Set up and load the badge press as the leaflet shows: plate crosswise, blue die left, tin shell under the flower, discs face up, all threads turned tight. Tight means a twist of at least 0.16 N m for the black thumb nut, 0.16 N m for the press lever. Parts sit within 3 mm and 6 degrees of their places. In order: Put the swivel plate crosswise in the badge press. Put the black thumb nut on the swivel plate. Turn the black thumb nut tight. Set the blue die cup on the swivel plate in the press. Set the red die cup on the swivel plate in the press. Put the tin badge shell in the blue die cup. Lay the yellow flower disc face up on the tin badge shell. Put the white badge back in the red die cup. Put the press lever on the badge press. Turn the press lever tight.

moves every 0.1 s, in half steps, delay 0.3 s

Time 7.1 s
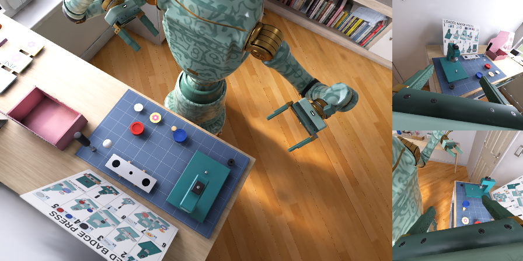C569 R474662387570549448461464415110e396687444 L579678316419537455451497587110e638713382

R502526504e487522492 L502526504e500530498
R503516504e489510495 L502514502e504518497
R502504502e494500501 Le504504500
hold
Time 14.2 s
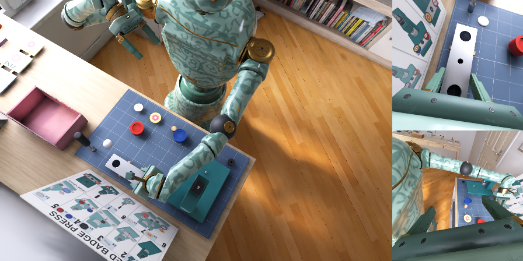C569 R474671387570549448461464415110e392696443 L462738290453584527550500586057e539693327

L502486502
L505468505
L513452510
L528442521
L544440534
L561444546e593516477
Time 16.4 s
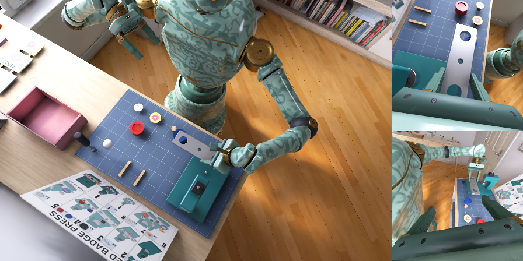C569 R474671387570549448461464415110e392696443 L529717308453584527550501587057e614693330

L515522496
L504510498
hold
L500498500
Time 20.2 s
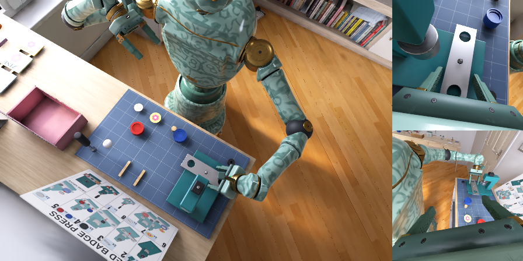C569 R474671387570549448461464415110e392695443 L535735291452583528550500587070e610698329

L535426512500496500495
L546430522500490498500
L557440531500484496493
L568456540501476494500
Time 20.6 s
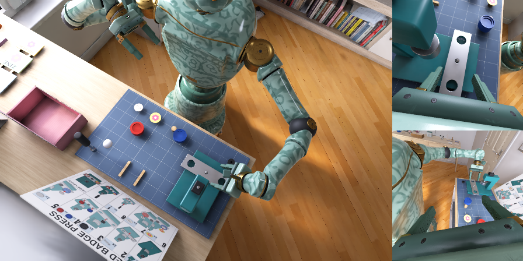C569 R474671387570549448461464415110e392695443 L539725291452583528550500587070e612694330

L577468546501470492493
L583474548501466492500
L583476550501464492494
L573482545502466496500
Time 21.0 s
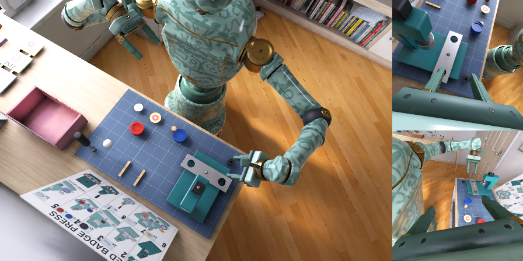C569 R474671387570549448461464415110e392696443 L551712298451585521538499592059e625687338

L560492535500468498500
L538508521500470504500
L513522506499470512500
L489538491496472520500
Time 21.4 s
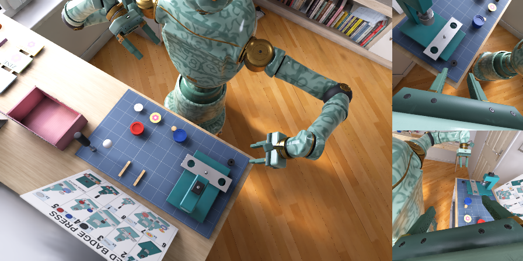C569 R474671388570549448462464415110e392696443 L568707308451587508512498599046e641678357

L472548481493474523497
L464552478493476525500
L464554478493476525500
L466552482491474523500
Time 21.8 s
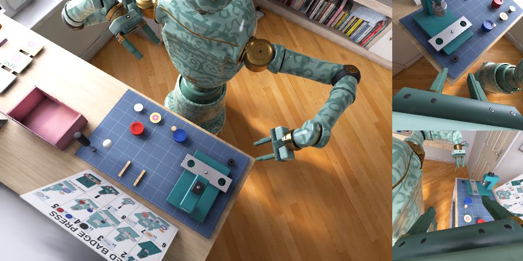C569 R474671388570549448461464415110e392696443 L572711311445584497492499600046e646673371

L467550490491476521500
L469544502494478519500
L476536513496482514500
L485522520497488508500
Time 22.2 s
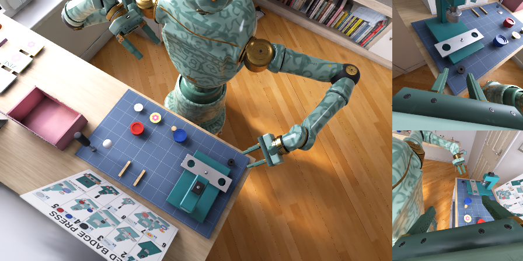C569 R474671387570549448461464415110e392695443 L564724306432570479471501596043e647674372

L489512521498494504500
hold
hold
L500500502
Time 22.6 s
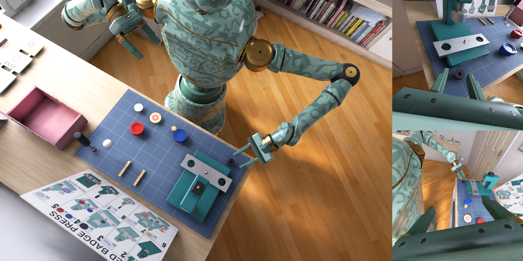C569 R474671387570549448461464415110e392695443 L558732308428561467458500591043e647674373

hold
hold
hold
L496504498
L490508497
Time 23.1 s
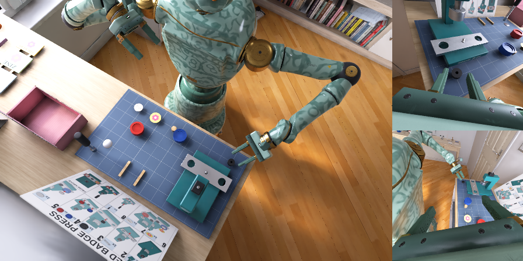C569 R474671387570549448461464415110e392695443 L558732309428561466458500591043e647673373

L483516494
L479522491500498502500
L481524492
L487522494
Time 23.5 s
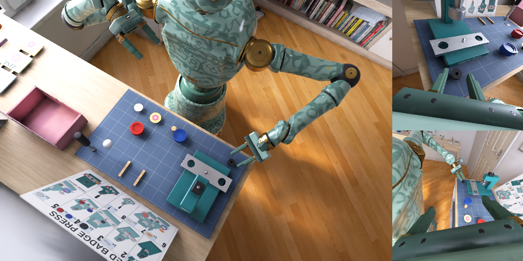C569 R474671388570549448461464415110e392695443 L556734309428561466458500591043e647674372

L494516499
L498510500
L500502500500500498500
hold
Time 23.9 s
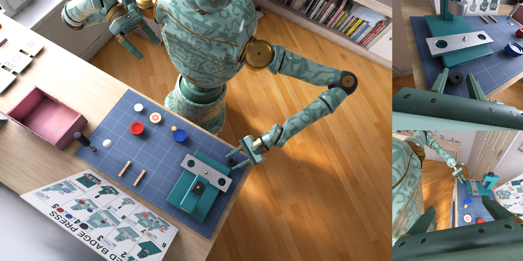C569 R474671387570549448461464415110e392695443 L552739307428560466457500590043e645676366

L500500502500500500500
L500500500
L500498500500500500460
L500498500500500500460
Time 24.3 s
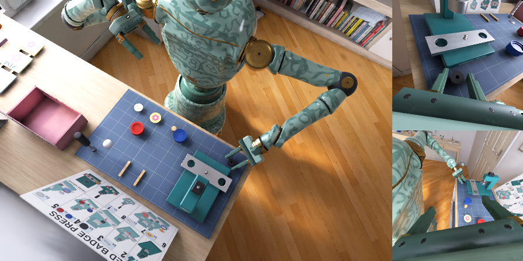C569 R474671387570549448461464415110e392695443 L552740307428561466457500590043e645676365

L502500502500500500472
hold
hold
hold
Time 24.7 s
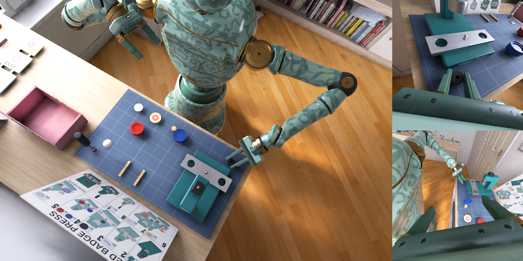C569 R474671388570549448461464415110e392695443 L552740307428561466457500590028e645676365

L500494500
L496486500
L488472499500498500500e502504502
L476462495500494500500
L457454489500492500500
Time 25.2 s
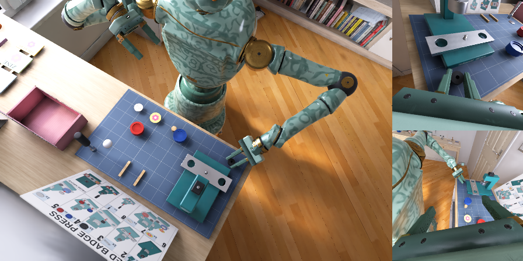C569 R474671387570549448461464415110e392695443 L552739307428561466457500590028e645676365

L442454479500490500500
L439464472500488502500
L443476469500488502500
L457488475500492502500
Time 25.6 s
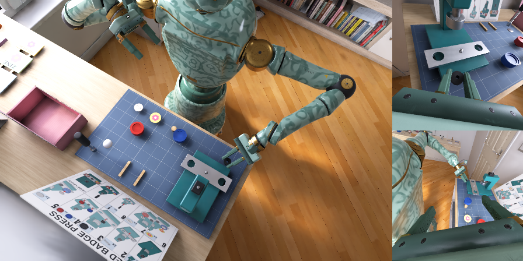C569 R474671388570549448461464415110e392695443 L545731305430561463453500588028e644678363

L474496485
L489498493498498500500
hold
L500498502
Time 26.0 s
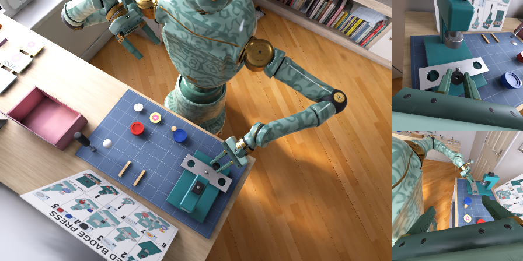C569 R474671387570549448461464415110e392695443 L534727299432560458447499585028e637684352

hold
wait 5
L494500499
L489500495
L479500489
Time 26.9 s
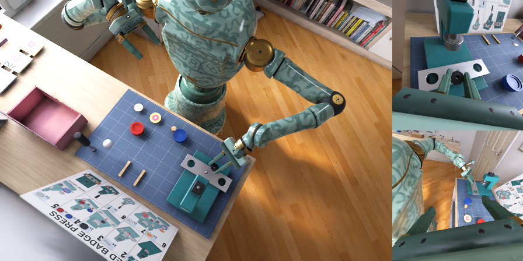C569 R474671388570549448461464415110e392695443 L533726298432560457447500585028e636684350

L473502487
L473504489
L481506494
L490508497
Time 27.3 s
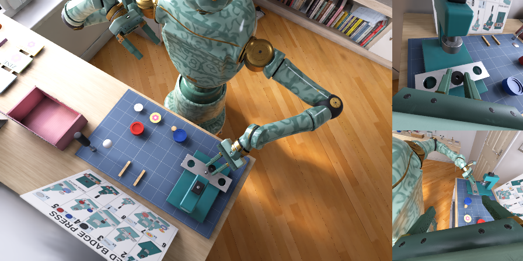C569 R474671388570549448461464415110e392695443 L529727296432560457447500585028e634686347

L498512498
L500512500
L500512502
L500510502
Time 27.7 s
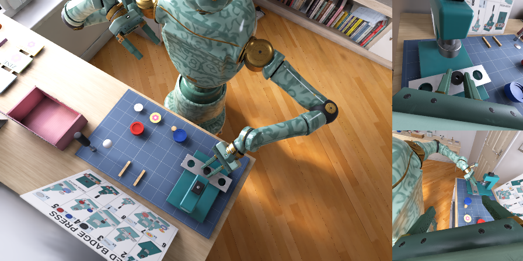C569 R474671388570549448461464415110e392695443 L526729295432560457447500585028e631688344

L500506502
hold
hold
L500504502502500500510
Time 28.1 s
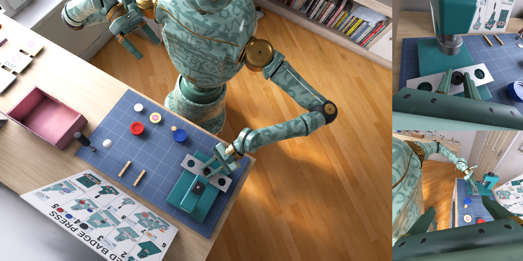C569 R474671387570549448461464415110e392695443 L526731294432560457447500585027e630689343

L500504502502500500505
L500500500
hold
hold
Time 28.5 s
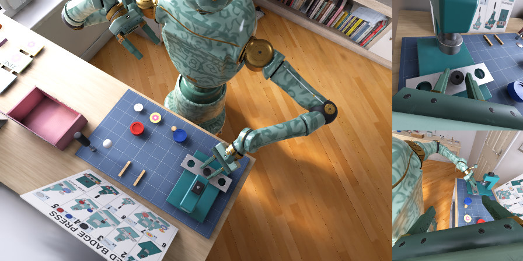C569 R474671388570549448461464415110e392695443 L526731295432560457447500585036e630689344

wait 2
L482502496495500505500
L467504490493500511500
L480504483
L501502488500500504500
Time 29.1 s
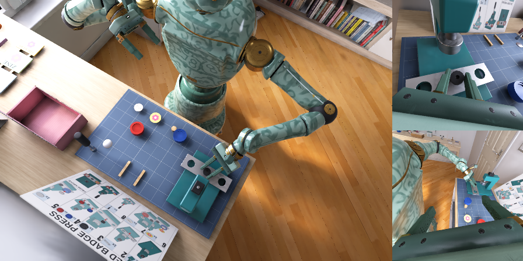C569 R474671388570549448461464415110e392695443 L525731294432559457447500585032e630689343

L535498508
L559498529
L543498531
L506500521
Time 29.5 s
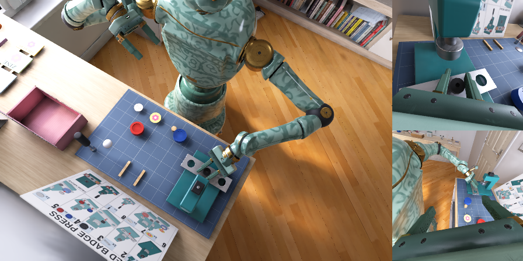C569 R474671387570549448461464415110e392695443 L523732292429555456447499585033e628692342

L464500494
L445500471
L459500471
L496498483
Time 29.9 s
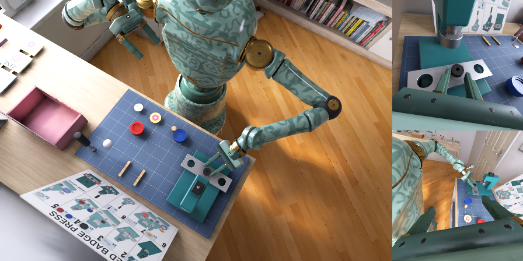C569 R475671388570549448462464415110e392695443 L528732297429555455446499584033e634688348

L537496509
L559498529
L541498531
L506500519
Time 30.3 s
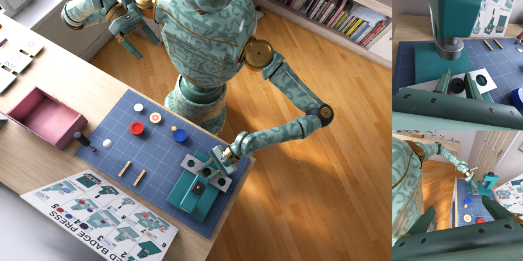C569 R474671387570549448461464415110e392695443 L522732292429555456447499584033e628692342

L464502494
L443500473e455526454
L461498471
L496496481
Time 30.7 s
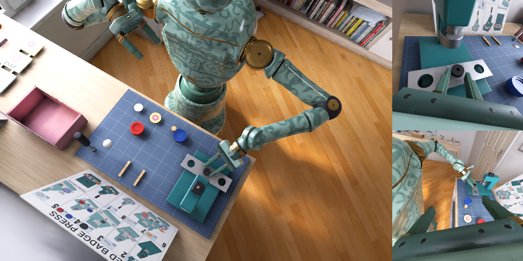C569 R474671388570549448462464415110e392695443 L529732297429554455446499584033e634688348

L537498509
L559498529
L540500533
L506500521
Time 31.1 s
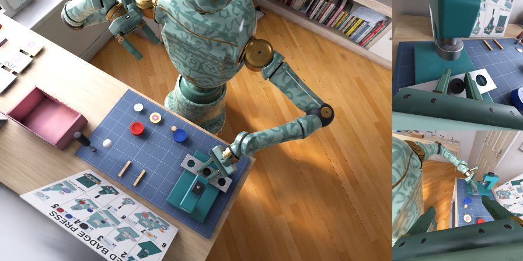C569 R474671387570549448461464415110e392695443 L522732292429555456447499585033e628691342

L464500494
L443500473
L461498471
L496498481
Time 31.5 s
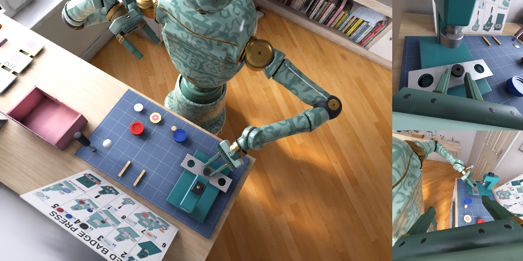C569 R475671387570549448462464415110e392695443 L529732297429555455446499584033e634688348

L535498508
L557498529
L541498531
L506500521
